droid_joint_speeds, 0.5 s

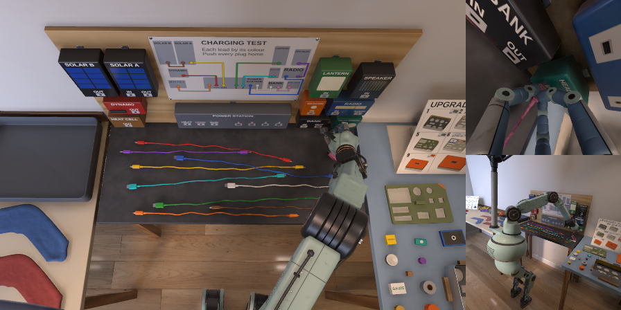R joints 28 57 78 -52 -26 99, 698 -299 839, 81 -8 -58, 21 -88 42, 5, tips 0 -14 146, -3 -2 137, -13 6 145. Torso joints 263. Base. Camera 172 38 1877, 35 3 -94, 9 -100 1

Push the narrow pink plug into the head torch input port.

[0.01, 0.01, -0.06, -0.23, 0.02, 0.19, 1.00, 0.000, 0.000, 0.000, 0.000, 0.000, 0.000, 0.000, 0.000, 0.000, 0.000, 0.000, 0.000, 0.000]
